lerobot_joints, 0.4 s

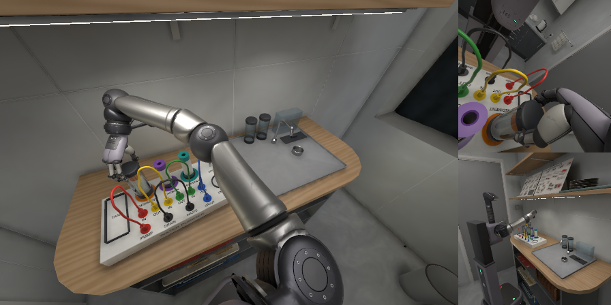R joints 105 15 78 42 -37 -101 -96, 543 -31 1036, 0 0 -100, -61 79 0, 51, tips 13 7 105, 20 71 105, 5 72 105, -8 34 51. Torso joints 735. Base. Head -43 45. Camera 112 -57 1411, 52 -48 -70, -68 -74 0
{"j1.pos": 105.4, "j2.pos": 14.8, "j3.pos": 77.8, "j4.pos": 42.0, "j5.pos": -36.9, "j6.pos": -101.4, "j7.pos": -95.9, "grip.pos": 64, "thumb_x.pos": 13.4, "thumb_y.pos": 7.1, "thumb_z.pos": 104.5, "index_x.pos": 19.7, "index_y.pos": 70.6, "index_z.pos": 105.2, "middle_x.pos": 5.0, "middle_y.pos": 71.5, "middle_z.pos": 105.0, "ring_x.pos": -8.2, "ring_y.pos": 34.1, "ring_z.pos": 51.0, "t1.pos": 735.4, "forward.pos": 0.0, "left.pos": 0.0, "turn_left.pos": 0.0, "pan.pos": -42.5, "tilt.pos": 44.7}

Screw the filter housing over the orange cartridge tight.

{"j1.pos": 112.9, "j2.pos": 32.7, "j3.pos": 72.8, "j4.pos": 73.9, "j5.pos": -41.6, "j6.pos": -67.4, "j7.pos": -53.4, "grip.pos": 47, "thumb_x.pos": 12.0, "thumb_y.pos": 12.0, "thumb_z.pos": 104.6, "index_x.pos": 19.6, "index_y.pos": 67.0, "index_z.pos": 105.3, "middle_x.pos": 5.0, "middle_y.pos": 68.0, "middle_z.pos": 105.0, "ring_x.pos": -8.2, "ring_y.pos": 35.1, "ring_z.pos": 49.2, "t1.pos": 734.4, "forward.pos": 0.0, "left.pos": 0.0, "turn_left.pos": 0.0, "pan.pos": -42.5, "tilt.pos": 44.7}
